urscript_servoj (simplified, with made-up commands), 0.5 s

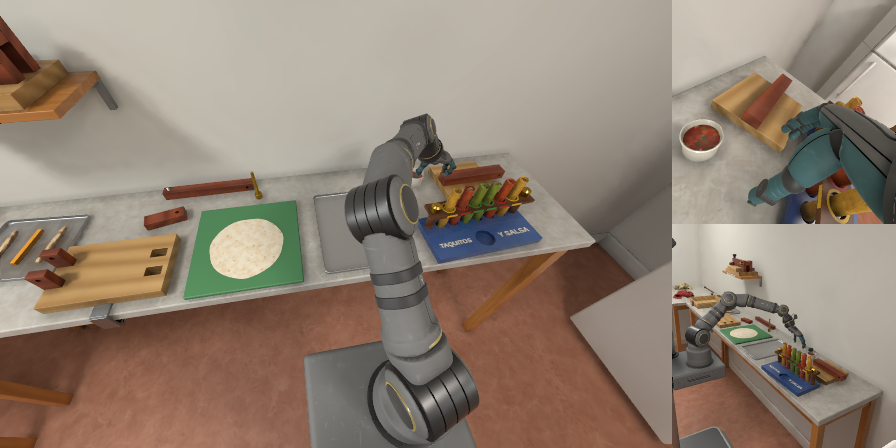R joints -18 46 -55 76 7 47 73, 577 -238 128, 24 -1 -97, 0 -100 1, 74, tips 13 -4 105, 18 82 106, 4 83 105. Torso joints 522. Base. Head -10 50. Camera 16 145 630, 63 -11 -77, -17 -99 0
servoj([-0.3173, 0.8006, -0.9619, 1.3229, 0.1166, 0.8269, 1.2776])
rq_move(21)
set_thumb([0.013, -0.004, 0.105])
set_index([0.018, 0.082, 0.106])
set_middle([0.004, 0.083, 0.105])
set_torso([0.522])
set_base([0.000, 0.000, 0.0000])
set_head([-0.1731, 0.8720])

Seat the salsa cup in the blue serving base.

servoj([-0.4572, 0.9858, -1.1137, 1.3888, 0.2447, 0.6197, 1.7144])
rq_move(20)
set_head([-0.1715, 0.8724])
